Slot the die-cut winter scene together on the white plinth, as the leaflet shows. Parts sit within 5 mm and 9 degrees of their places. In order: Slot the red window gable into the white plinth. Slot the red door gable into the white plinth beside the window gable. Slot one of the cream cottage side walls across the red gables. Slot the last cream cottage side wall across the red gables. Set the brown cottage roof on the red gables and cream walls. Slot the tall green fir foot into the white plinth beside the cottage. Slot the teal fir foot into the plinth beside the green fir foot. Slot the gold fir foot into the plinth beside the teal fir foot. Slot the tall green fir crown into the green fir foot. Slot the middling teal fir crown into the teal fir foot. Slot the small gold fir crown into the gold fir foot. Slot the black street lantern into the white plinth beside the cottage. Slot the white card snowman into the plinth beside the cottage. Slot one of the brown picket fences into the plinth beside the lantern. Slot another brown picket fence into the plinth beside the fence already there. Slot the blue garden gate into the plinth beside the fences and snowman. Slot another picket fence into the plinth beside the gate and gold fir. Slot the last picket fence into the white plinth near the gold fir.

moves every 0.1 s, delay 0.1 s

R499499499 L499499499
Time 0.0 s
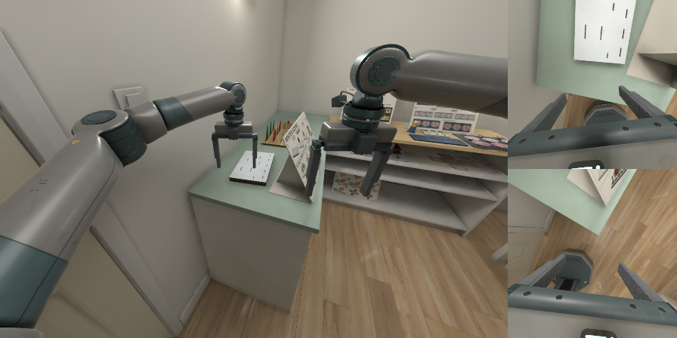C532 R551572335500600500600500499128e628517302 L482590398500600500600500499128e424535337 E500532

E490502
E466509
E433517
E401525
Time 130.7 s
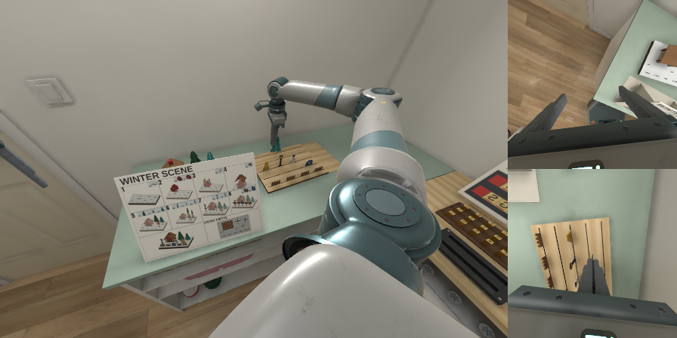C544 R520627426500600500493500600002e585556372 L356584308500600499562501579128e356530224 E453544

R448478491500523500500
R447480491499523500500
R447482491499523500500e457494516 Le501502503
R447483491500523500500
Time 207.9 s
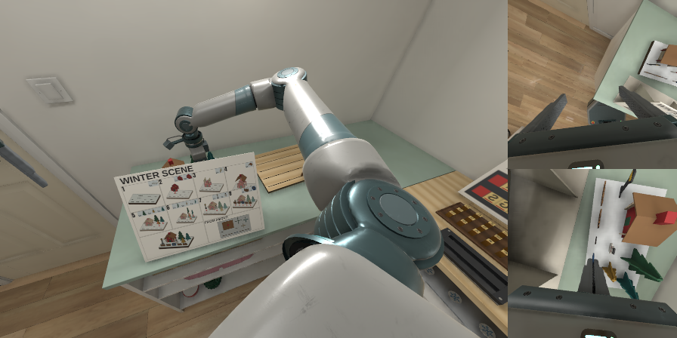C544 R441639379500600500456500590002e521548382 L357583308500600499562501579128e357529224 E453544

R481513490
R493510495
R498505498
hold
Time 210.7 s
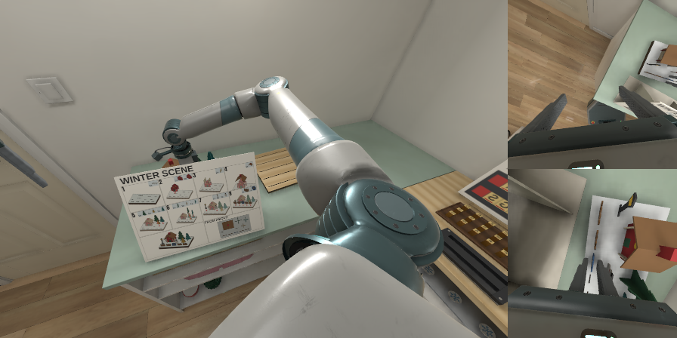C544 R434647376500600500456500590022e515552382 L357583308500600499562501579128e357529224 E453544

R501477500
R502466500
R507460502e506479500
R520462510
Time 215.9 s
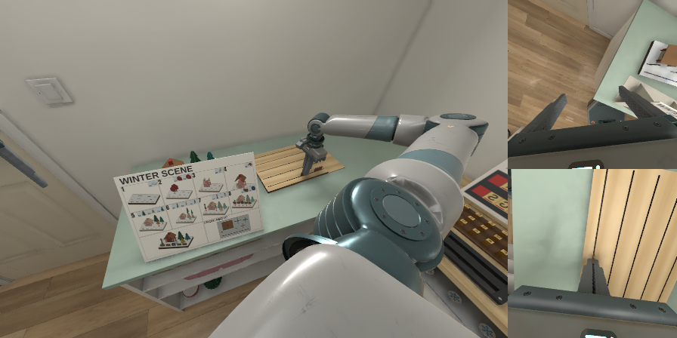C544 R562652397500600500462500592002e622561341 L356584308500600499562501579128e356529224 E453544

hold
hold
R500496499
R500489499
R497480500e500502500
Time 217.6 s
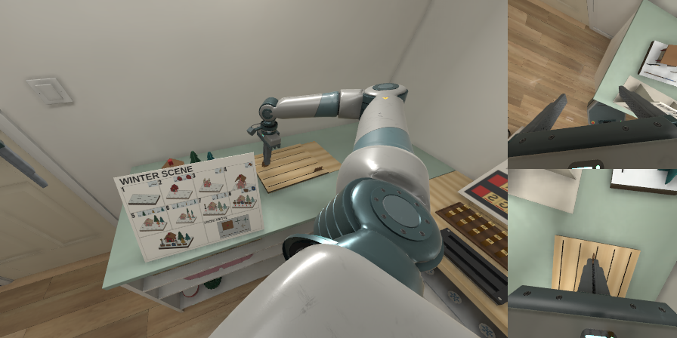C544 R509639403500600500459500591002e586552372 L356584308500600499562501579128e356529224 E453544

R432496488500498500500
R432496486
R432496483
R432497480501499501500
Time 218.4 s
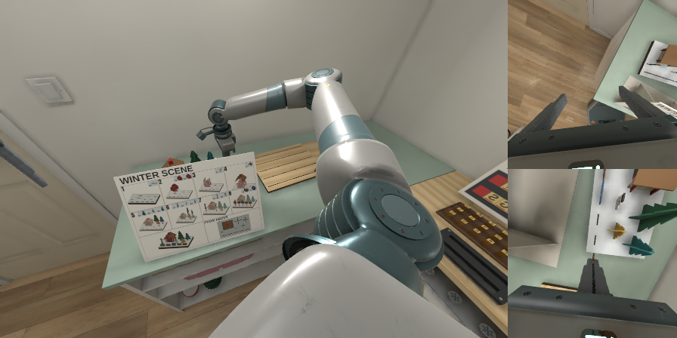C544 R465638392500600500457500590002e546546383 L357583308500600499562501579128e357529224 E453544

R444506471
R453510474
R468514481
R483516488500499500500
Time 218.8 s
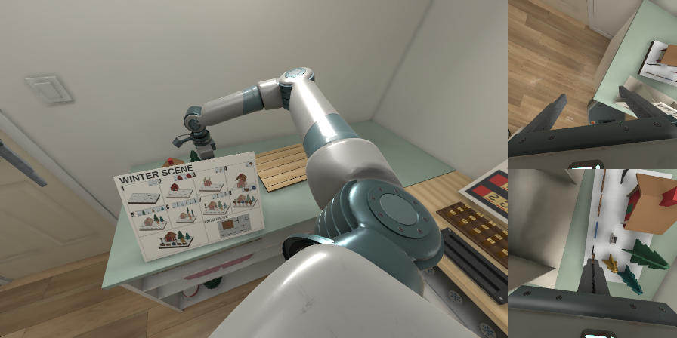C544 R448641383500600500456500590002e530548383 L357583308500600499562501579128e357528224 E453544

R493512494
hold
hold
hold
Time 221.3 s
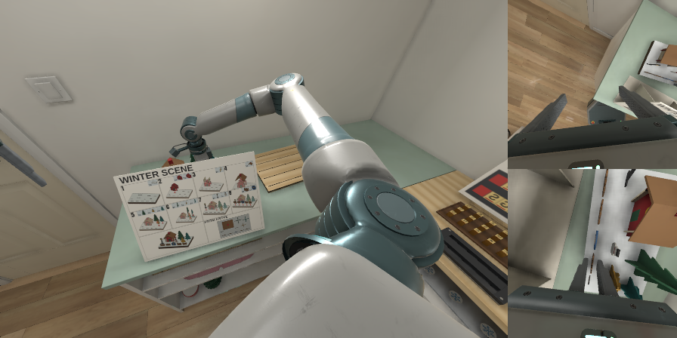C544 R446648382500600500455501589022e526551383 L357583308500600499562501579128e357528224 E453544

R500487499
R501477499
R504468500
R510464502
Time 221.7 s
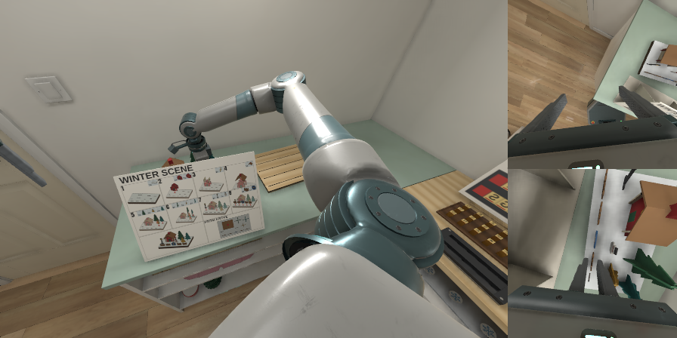C544 R447642383500600500455500589022e528548383 L357583308500600499562501579128e357528224 E453544

R525469508500501500500e527486501
R541476515e539487500
R555484519
R563490521500501500500
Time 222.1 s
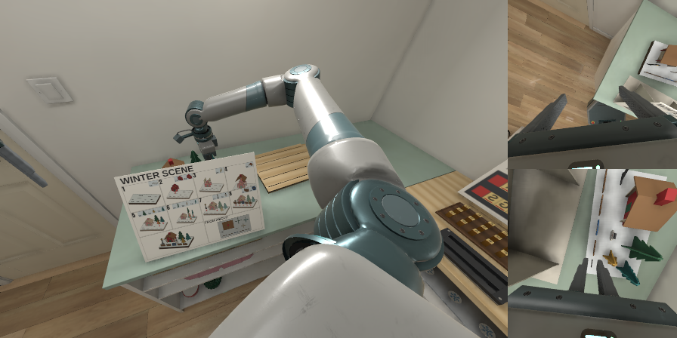C544 R458634387500600500456500590022e540544383 L357583308500600499562500579128e357529224 E453544

R566494520
R567497519
R567499518500501499500e558505489
R567499517500502499500
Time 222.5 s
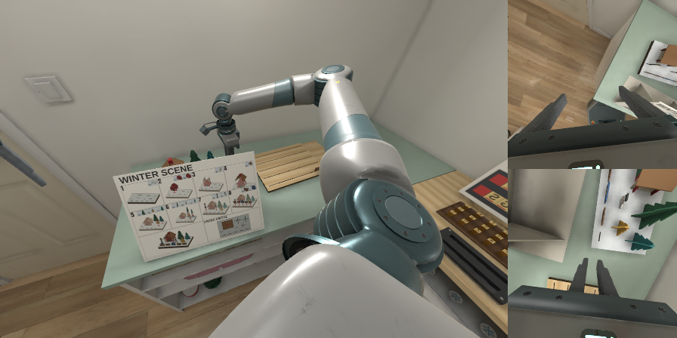C544 R479632394499600500457500590022e562546380 L357583308500600499562501579128e357528224 E453544

R567500516
R568501514
R568502513500501500500
R569502512
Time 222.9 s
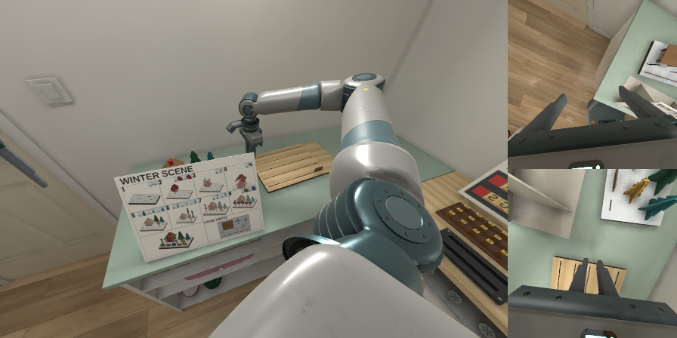C544 R502634399500600500458500591022e582550374 L357584308500600499562501579128e357529224 E453544

R569503511
R569503509501501499500
R569503508501502499500
R569503506
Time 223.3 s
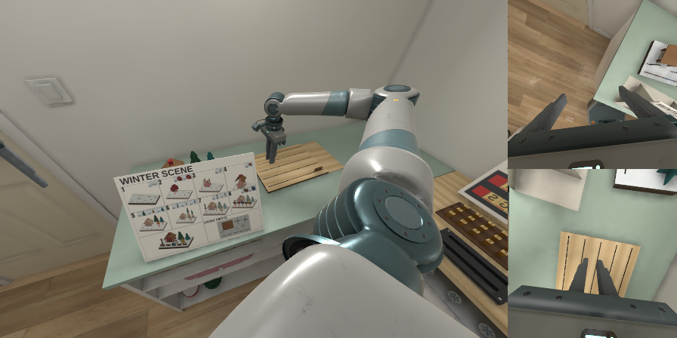C544 R524635403500600500459500591022e599554364 L357584308500600499562501579128e356529224 E453544

R569503506
R569503505500501499500e537515465
R570503503
R569503502500501500500
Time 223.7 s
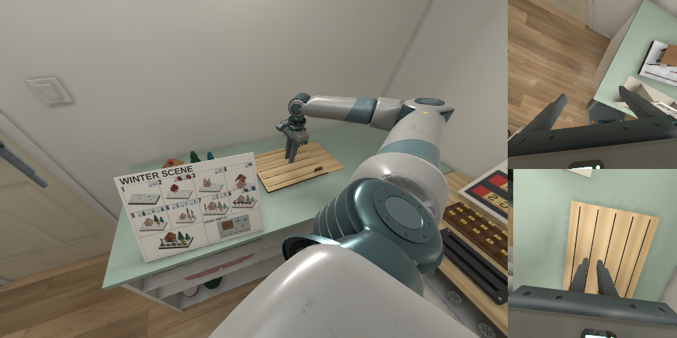C544 R547636405500600500460500592022e613559351 L356584308500600499562501579128e356529224 E453544

R569504500500501500500
R569505499
R564509498500501499500e523512468
R556513498
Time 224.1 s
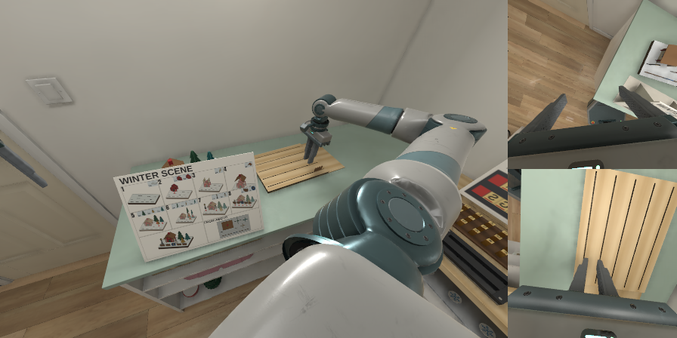C544 R570638405499600500461500592022e623563339 L356583308500600499562501579128e356529224 E453544

R538517497500501499500
R523517498
R510512498
hold
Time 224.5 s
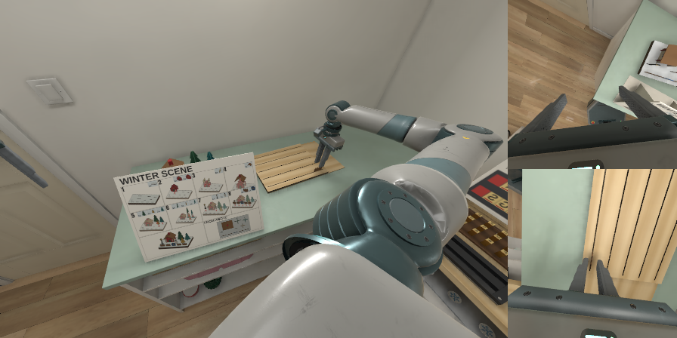C544 R580644405500600499462501593022e626565335 L356584308500600499562501579128e356529224 E453544

R501501499
hold
hold
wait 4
R501504499
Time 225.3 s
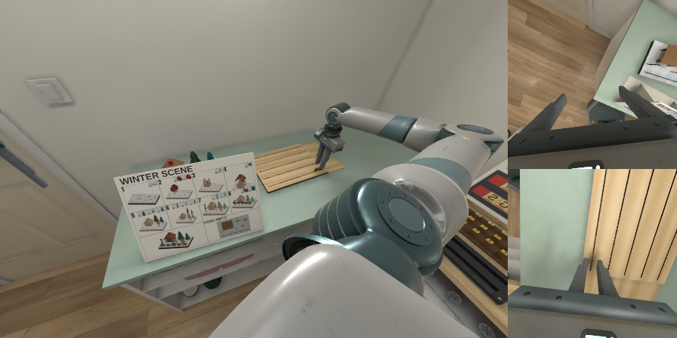C544 R580645405500600500462500593022e626565334 L356584308500600499562501579128e356529224 E453544

R501509499
R501515499
R500516499
R500514499
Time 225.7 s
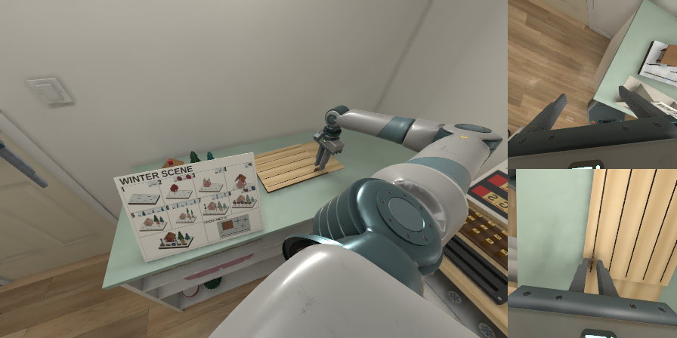C544 R580649405500600500462501593022e626564335 L356584308500600499562501579128e356529224 E453544

R500509498
hold
hold
hold
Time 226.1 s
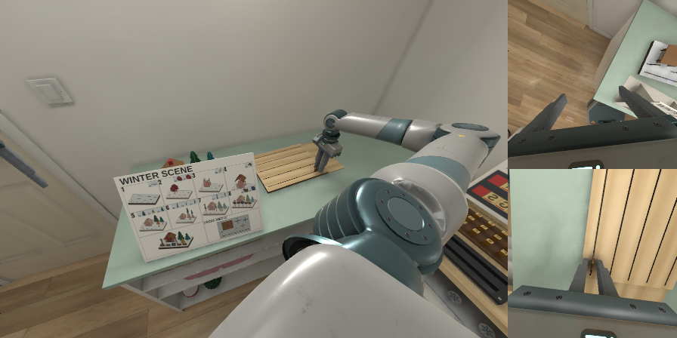C544 R580652405500600500462500593022e626564336 L356584308500600499562501579128e356529224 E453544

R500499499501501500478
hold
hold
R501499499500500500500
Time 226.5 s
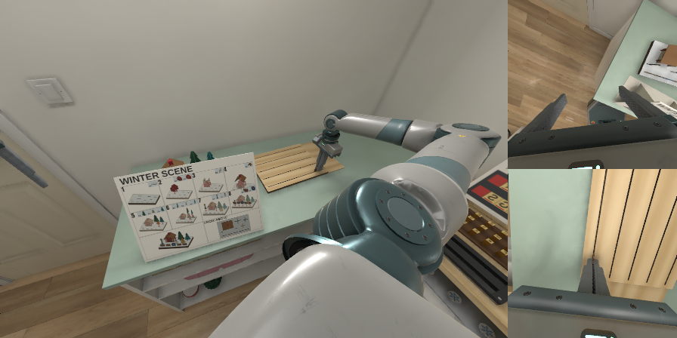C544 R580652405500600500463500593002e626564335 L356584308500600499562501579128e356529224 E453544

hold
R500498499
R500496499
R500488499
R497480499e500502500
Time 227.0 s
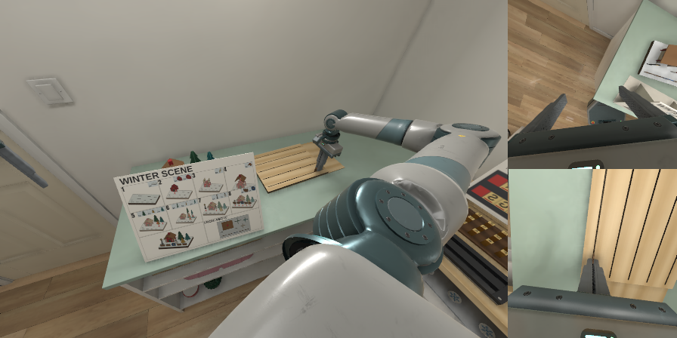C544 R581651405500600500463500593003e626564335 L356584308500600499562501579128e356529224 E453544

R484474500
R467474501500499500500
R450478502
R438484502
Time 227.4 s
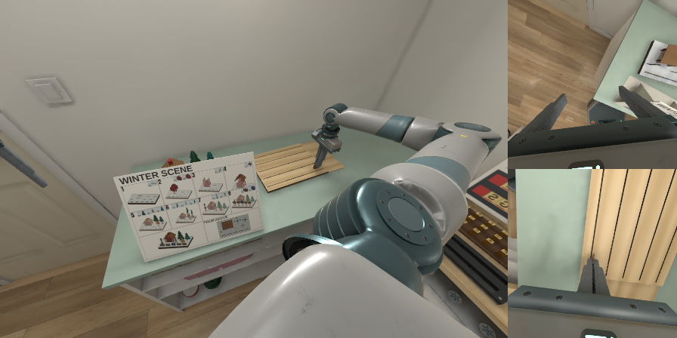C544 R574643406500600500462500593003e623563339 L356583308500600499562501579128e356529225 E453544

R432489501500499500500
R429492500500498501500
R429494498
R429495497
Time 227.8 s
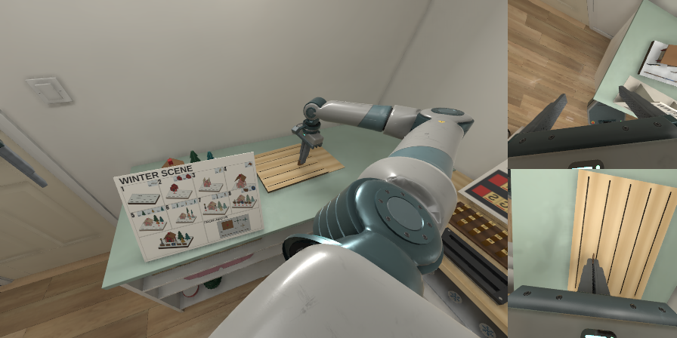C544 R552640407501600500461500592003e613558352 L356583308500600499562501579128e356529224 E453544

R428495495500499500500
R428495493
R428495491500498500500e448485537
R429496490e446484534
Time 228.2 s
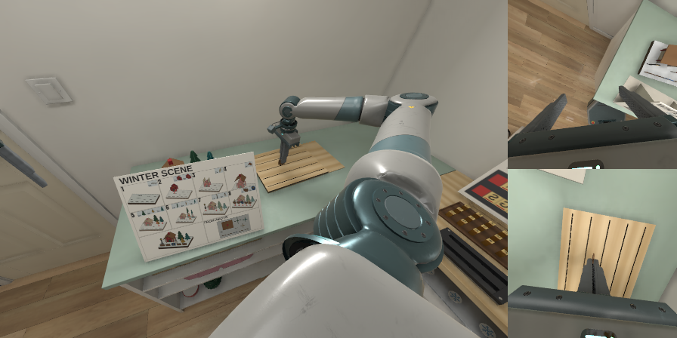C544 R528639406501600500460500592003e598554365 L356583308500600499562501579128e356529224 E453544

R429496488500498501500e445484532
R430496487e441485530
R429496485500499501500
R430496483500499501500
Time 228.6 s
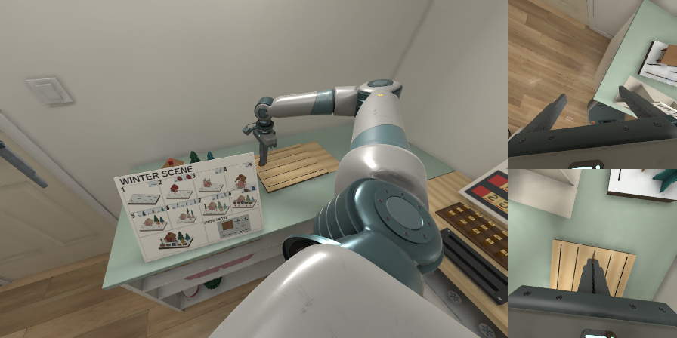C544 R505638402501600500458500591003e580549375 L357584308500600499562501579128e357529224 E453544

R430498481
R431499480500499501500
R432501478500498500500e435493515
R433503478
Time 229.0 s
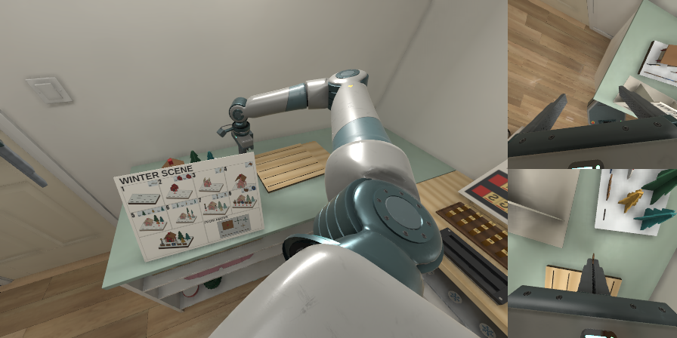C544 R482638397500600500457500590003e559546381 L357583308500600499562501579128e357529224 E453544

R439506478
R448510480500499501500
R464514485
R479516491
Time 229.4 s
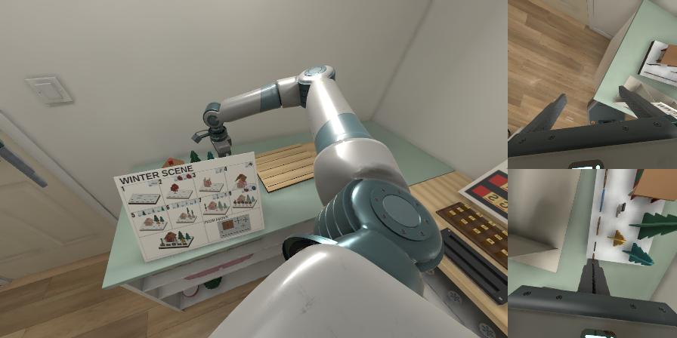C544 R462641390501600500456501590003e542547384 L357583308500600499562501579128e357529224 E453544

R491512495
hold
hold
hold
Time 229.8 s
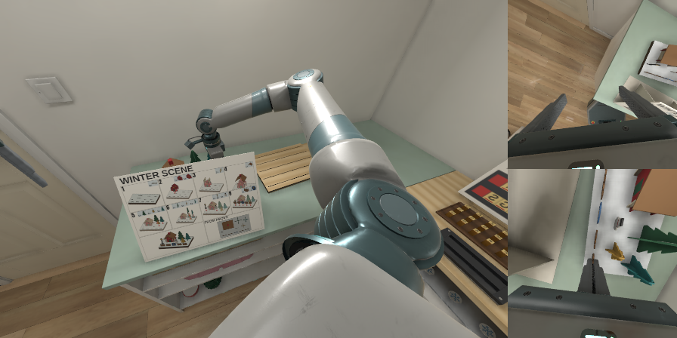C544 R459645389500600500456500590003e539549384 L357583308500600499562501579128e357529224 E453544

R500499499
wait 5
R501500498
R501502498
R501504498
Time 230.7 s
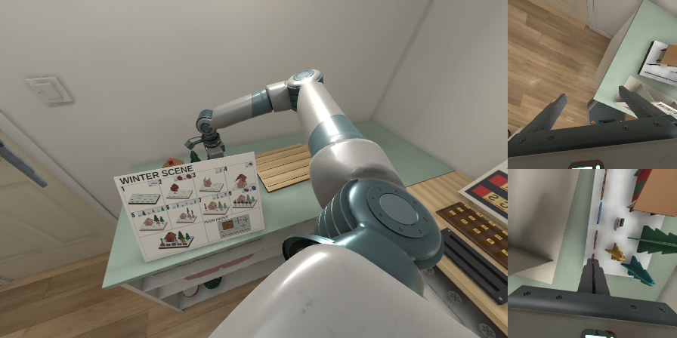C544 R459645389500600500456500590003e539549384 L357583308500600499562501579128e357529224 E453544

R500505499
R500506499
R500506499
R501506499
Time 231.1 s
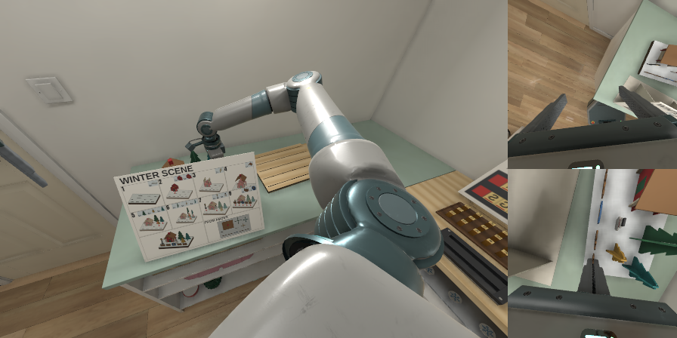C544 R459647389500600500455500590003e539550384 L357583308500600499562501579128e357529224 E453544

R501505499
hold
hold
hold
R500499499500500500519
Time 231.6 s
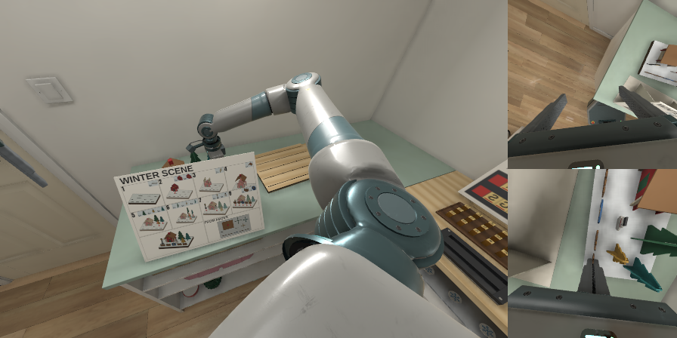C544 R459649389500600500455500590003e539551384 L357583308500600499562501579128e357529224 E453544

hold
R500498498
R500497498
hold
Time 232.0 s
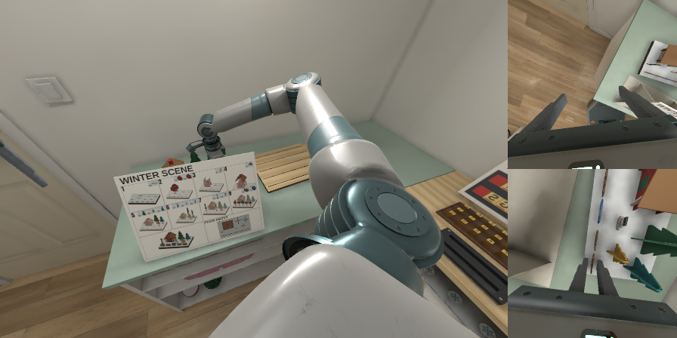C544 R459649388500600500455500590022e539551384 L357583308500600499562501579128e357529224 E453544

R500495499e495497500
R500488499e497492500
R500478499
R498464497
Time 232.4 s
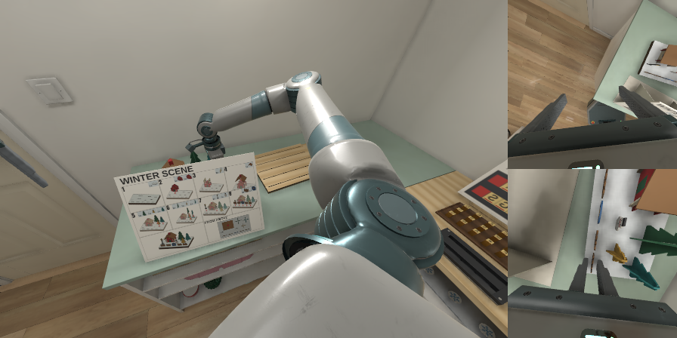C544 R459647388500600500456500590022e539549384 L357584308500600499562501579128e357529224 E453544

R495452495
R488444492
R482442490e485474497
R476442487e478472496
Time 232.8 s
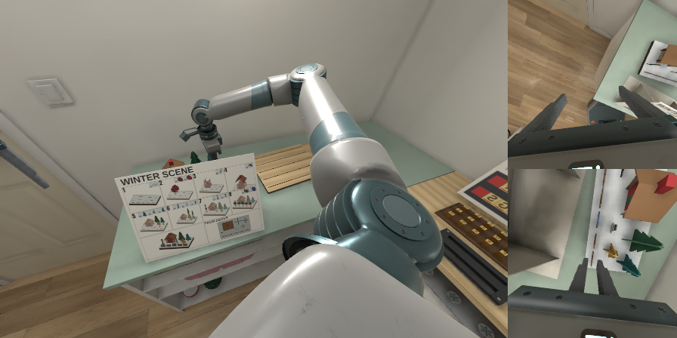C544 R455630387499600500455500590022e539542383 L357584308500600499562501579128e357529224 E453544

R473443485e474472495
R473444484e472473494
R473448484e472476494
R475455485e473480494
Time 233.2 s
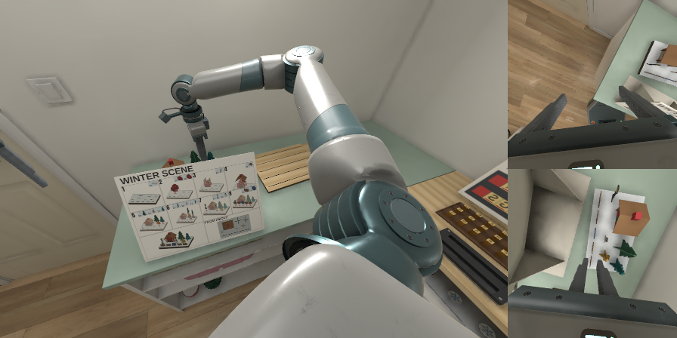C544 R446611382500600500455500590022e531532381 L357583308500600499562501579128e357529224 E453544

R478465487e475483494
R484479491
R489491493
R495499496
